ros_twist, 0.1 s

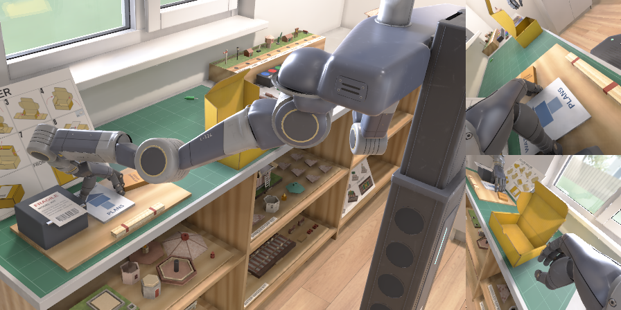R 425 -363 890, 14 27 -95, 78 57 27, 15, tips 15 32 124, 21 62 125, 4 62 125, -12 63 122, -27 65 109. L 573 300 779, -4 -2 -100, 5 100 -2, 96, tips 15 18 120, 21 -107 124, 4 -112 122, -13 -112 119, -28 -109 99. Base. Camera -336 979 1572, 52 -69 -50, -78 -62 6

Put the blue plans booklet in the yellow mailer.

right_twist: {linear: {x: 0.000, y: 0.000, z: 0.000}, angular: {x: 0.00, y: 0.00, z: 0.00}}
right_gripper: {position: 0.016}
right_thumb: {thumb_x: 0.000, thumb_y: 0.000, thumb_z: 0.000}
right_index: {index_x: 0.000, index_y: 0.000, index_z: 0.000}
right_middle: {middle_x: 0.000, middle_y: 0.000, middle_z: 0.000}
right_ring: {ring_x: 0.000, ring_y: 0.000, ring_z: 0.000}
right_little: {little_x: 0.000, little_y: 0.000, little_z: 0.000}
left_twist: {linear: {x: 0.000, y: 0.000, z: 0.000}, angular: {x: 0.00, y: 0.00, z: 0.00}}
left_gripper: {position: 0.092}
left_thumb: {thumb_x: 0.000, thumb_y: -0.012, thumb_z: 0.001}
left_index: {index_x: 0.000, index_y: 0.000, index_z: 0.000}
left_middle: {middle_x: 0.000, middle_y: 0.011, middle_z: 0.001}
left_ring: {ring_x: 0.000, ring_y: 0.024, ring_z: 0.003}
left_little: {little_x: 0.000, little_y: 0.000, little_z: 0.000}
cmd_vel: {linear: {x: 0.000, y: 0.000}, angular: {z: 0.00}}
